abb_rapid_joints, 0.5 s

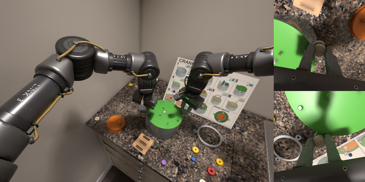R joints 104 15 -129 84 -56 16 -153, 586 -184 128, 0 0 -100, 73 68 0, 24. L joints 94 0 -109 77 -73 8 147, 548 28 127, 0 0 -100, 35 94 0, 24. Torso joints 882. Base. Camera 132 11 673, 72 9 -69, 13 -99 0
T_ROB_R: MoveAbsJ [103.5,15.0,-128.6,84.4,-56.2,16.1,-153.0], vmax, fine, tool0;
T_ROB_R: g_MoveTo 24.4;
T_ROB_L: MoveAbsJ [94.3,0.1,-108.8,76.8,-72.8,8.3,147.0], vmax, fine, tool0;
T_ROB_L: g_MoveTo 23.7;
Set_torso [882.4];
Set_base [0.0,0.0,0.0];

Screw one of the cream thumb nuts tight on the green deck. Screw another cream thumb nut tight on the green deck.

T_ROB_R: MoveAbsJ [100.8,16.5,-123.0,83.1,-61.3,13.6,-125.7], vmax, fine, tool0;
T_ROB_R: g_MoveTo 0.0;
T_ROB_L: MoveAbsJ [96.7,-0.8,-113.9,77.9,-67.9,11.4,119.2], vmax, fine, tool0;
T_ROB_L: g_MoveTo 0.0;
Set_torso [883.8];
